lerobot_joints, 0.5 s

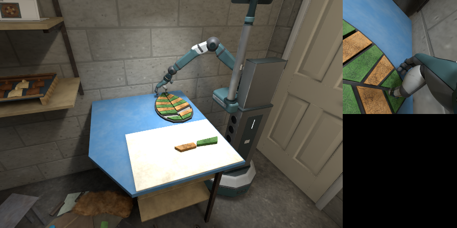R joints -59 43 90 17 -10, 378 545 36, 3 -15 -99, 39 91 -13, 55, tips 15 10 124, 22 82 126, 4 79 125. Torso joints 567. Base. Camera -931 916 711, 79 -28 -54, -32 -95 2
{"j1.pos": -58.9, "j2.pos": 43.1, "j3.pos": 89.8, "j4.pos": 16.9, "j5.pos": -10.0, "grip.pos": 57, "thumb_x.pos": 14.9, "thumb_y.pos": 10.5, "thumb_z.pos": 124.4, "index_x.pos": 21.5, "index_y.pos": 81.8, "index_z.pos": 125.6, "middle_x.pos": 4.0, "middle_y.pos": 79.3, "middle_z.pos": 125.1, "t1.pos": 566.8, "forward.pos": 0.0, "left.pos": 0.0, "turn_left.pos": 0.0}

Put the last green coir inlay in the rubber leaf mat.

{"j1.pos": -58.9, "j2.pos": 41.2, "j3.pos": 89.6, "j4.pos": 19.1, "j5.pos": -10.0, "grip.pos": 58, "thumb_x.pos": 15.4, "thumb_y.pos": 10.8, "thumb_z.pos": 124.4, "index_x.pos": 21.5, "index_y.pos": 82.3, "index_z.pos": 125.6, "middle_x.pos": 4.0, "middle_y.pos": 82.1, "middle_z.pos": 125.0, "t1.pos": 566.8, "forward.pos": 0.0, "left.pos": 0.0, "turn_left.pos": 0.0}
